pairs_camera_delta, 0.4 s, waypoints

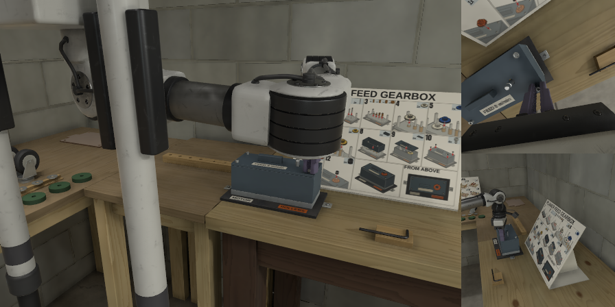R 190 33 837, 0 95 32, 74 21 -64, 9. Base. Camera 399, -1 -95 -31

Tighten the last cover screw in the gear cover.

position x=+0 y=+0 z=+0 rotation rx=+0.1 ry=+48.5 rz=+16.2 grip=-9 | base forward=+0 left=+0 turn_left=+0.0
